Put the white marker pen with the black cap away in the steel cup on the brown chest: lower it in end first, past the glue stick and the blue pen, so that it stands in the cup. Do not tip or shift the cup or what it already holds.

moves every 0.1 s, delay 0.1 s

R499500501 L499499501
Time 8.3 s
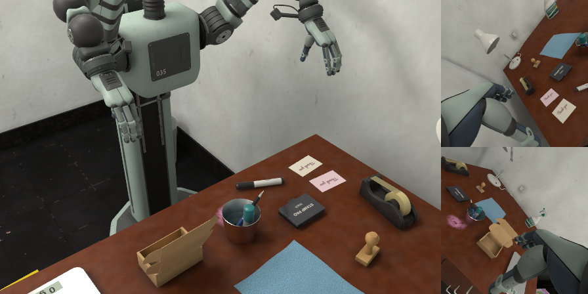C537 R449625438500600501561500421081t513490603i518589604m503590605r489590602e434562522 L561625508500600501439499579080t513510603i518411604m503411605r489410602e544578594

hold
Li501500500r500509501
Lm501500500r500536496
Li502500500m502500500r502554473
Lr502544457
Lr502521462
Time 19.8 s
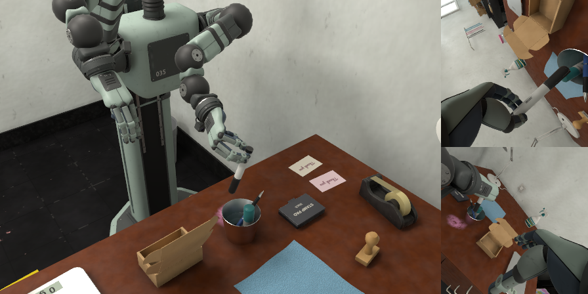C537 R449625438500600501561500421081t513490603i518589604m503590605r489590602e434562522 L512642434587539469531505595012t513474604i520449605m505449605r492464546e507602530

L489506500498504486500e497512495
L491506502499503490500e498510496
L493504502499502493500e499508497
L496502502499501496500
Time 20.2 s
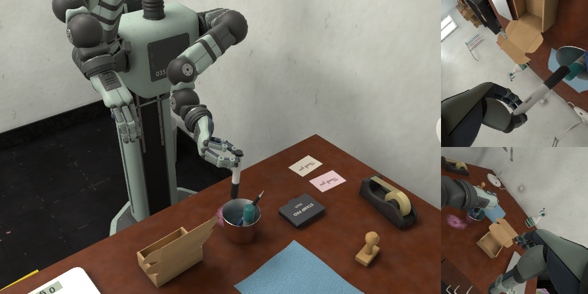C537 R449625438500600501561500421081t513490603i518589604m503590605r489590602e434562522 L507644432591519463538500593012t513474604i520449605m505449605r492464546e504607527

hold
hold
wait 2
L501499503
hold
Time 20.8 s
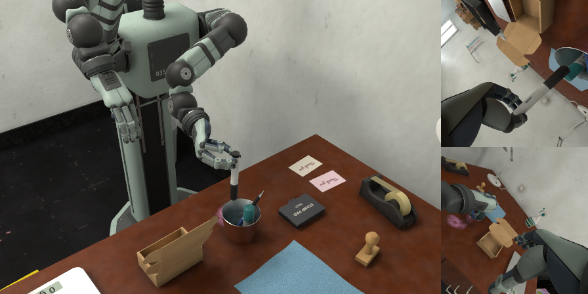C537 R449625438500600501561500421081t513490603i518589604m503590605r489590602e434562522 L506644432591517462538500592012t513474604i520449605m505449605r492464546e504607527

hold
hold
L502504501
L503510500e505510498
L503517500499500499500e508516498
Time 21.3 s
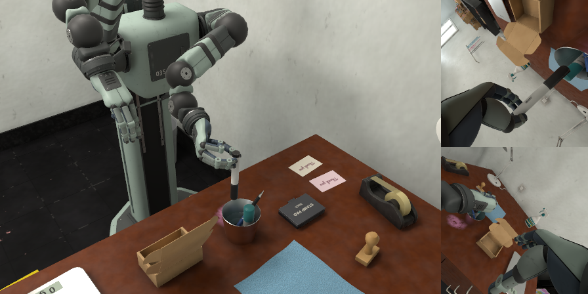C537 R449625438500600501561500421081t513490603i518589604m503590605r489590602e434562522 L506645432591517462538500592012t513474604i520449605m505449605r492464546e505607527

L502522501e509521496
L501526502499500499500e509523497
L500527502e509524498
L500527502e505521498
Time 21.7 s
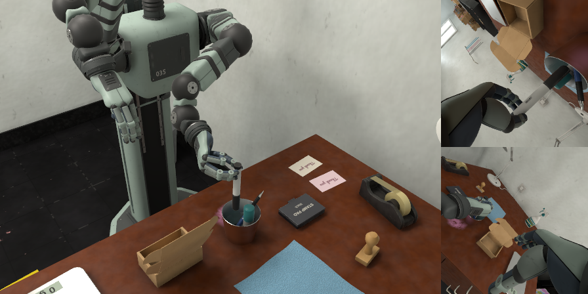C537 R449625438500600501561501421081t513490603i518589604m503590605r489590602e434562522 L507654432591515462538500592012t513474604i520449605m505449605r492464546e508615526

L500523502e503518497
L500518501499501500500e503513500
L501515501e502510500
L501512502e500507499
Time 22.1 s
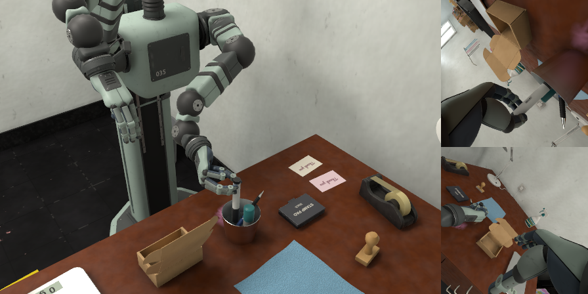C537 R449625438500600501561500421081t513490603i518589604m503590605r489590602e434562522 L507665432591515462539501592012t513474604i520449605m505449605r492464546e510624525

L500509502e498506498
L499506502e500506499
L500504501e502506501
Le501503500
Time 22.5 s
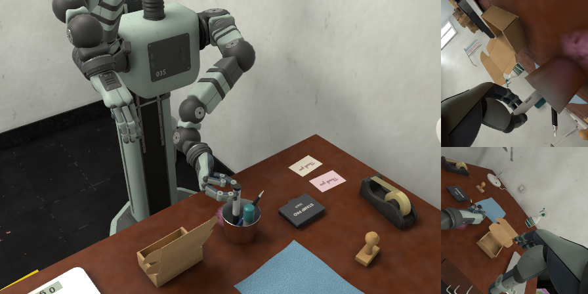C537 R449625438500600501561500421081t513490603i518589604m503590605r489590602e434562522 L507669432591515461539501592012t513474604i520449605m505449605r492464546e511626525

hold
L499499502
hold
hold
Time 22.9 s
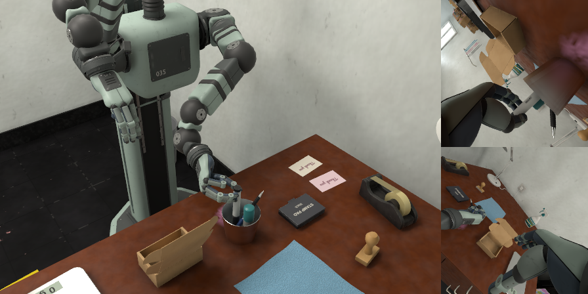C537 R449625438500600501561500421081t513490603i518589604m503590605r489590602e434562522 L507669432591515461539501592012t513474604i520449605m505449605r492464546e511626525

hold
L501500502
L501502502
L500503502
L500498501t502491498m500505498
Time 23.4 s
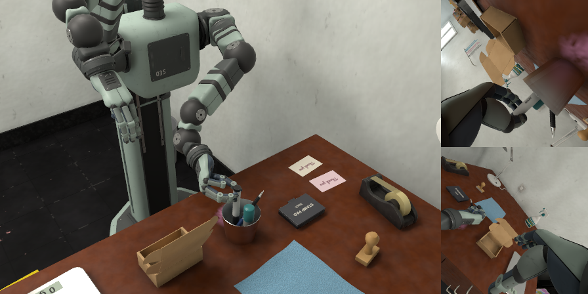C537 R449625438500600501561500421081t513490603i518589604m503590605r489590602e434562522 L507669432591515462539502592012t512474604i520449605m505449605r492464546e511626525

L500498501
hold
hold
hold
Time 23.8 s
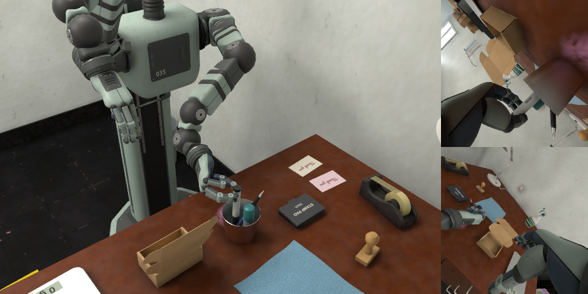C537 R449625438500600501561500421081t513490603i518589604m503590605r489590602e434562522 L507669432591515461539501592012t513475604i520449605m505449605r492464546e511626525

hold
Lt501495499i499503499m500502499
L500498502t499500500i500501500m500501500
Lt500501500i500499500m500499500
Lm500499500
Lt500501500i500498500m500498500
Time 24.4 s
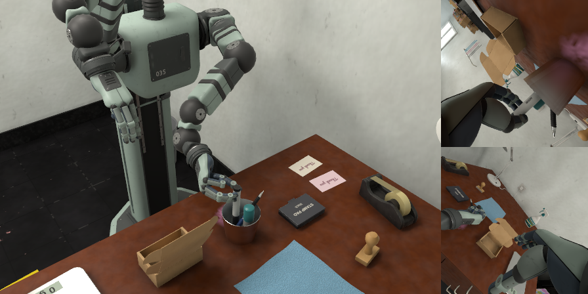C537 R449625438500600501561500421081t513490603i518589604m503590605r489590602e434562522 L507669432591515461539501592015t512477604i520449605m505449605r492464546e511626525

hold
L499495502t500505500i500495500m500495500
L496491503t500508500i500491500m500490500r500501504
L493487505t500510500i500489500m500488500
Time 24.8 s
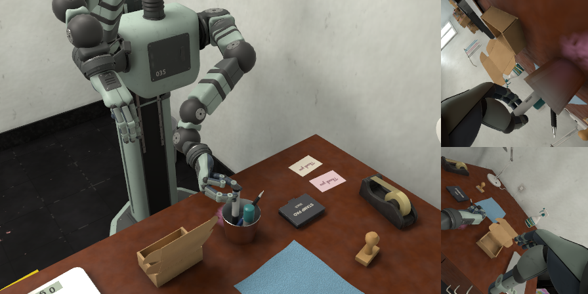C537 R449625438500600501561500421081t513490603i518589604m503590605r489590602e434562522 L507668432591515461539501592021t512479604i520445605m505445605r492464546e511625525

L489484507t500506500r500501504
L485480508i500495500m500496500r500501505
L481476510
L479474511r500501504
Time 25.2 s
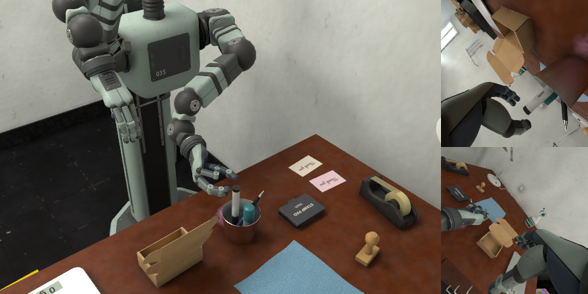C537 R449625438500600501561500421081t513490603i518589604m503590605r489590602e434562522 L502662434591515461539501592038t512486604i520436605m505435605r492466551e511624525

L478475511500499500500r500500502
L480478510
L483482509
L488486507500500500500e496503499
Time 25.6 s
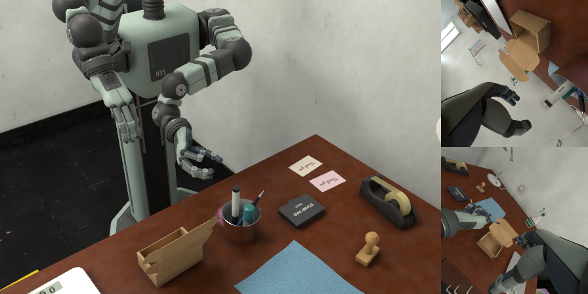C537 R449625438500600501561500421081t513490603i518589604m503590605r489590602e434562522 L493651438591515462538501592039t512487604i520435605m505435605r492466555e507623524

L492489506
L496494504
hold
hold
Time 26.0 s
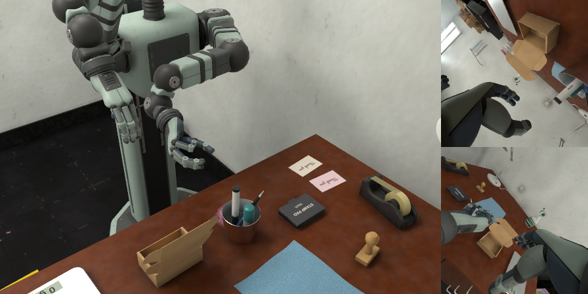C537 R449625438500600501561501421081t513490603i518589604m503590605r489590602e434562522 L490647439591515462538501592039t512487604i520435605m505435605r492466555e506624524

hold
L500499502
hold
hold
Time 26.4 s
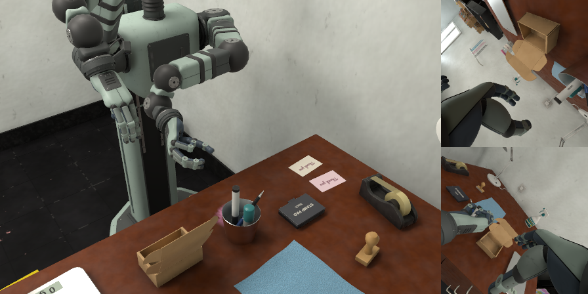C537 R449625438500600501561500421081t513490603i518589604m503590605r489590602e434562522 L490648439591515462538501592039t512487604i520435605m505435605r492466555e506624524

hold
hold
hold
hold
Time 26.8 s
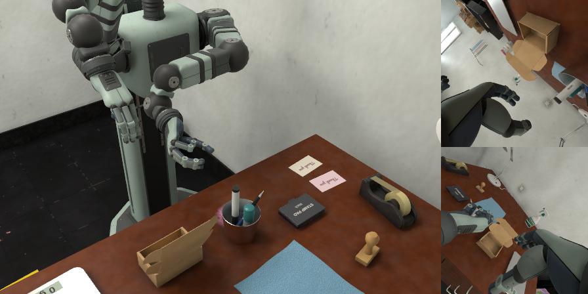C537 R449625438500600501561500421081t513490603i518589604m503590605r489590602e434562522 L490648439591515462538501592039t512487604i520435605m505435605r492466555e506624524

done
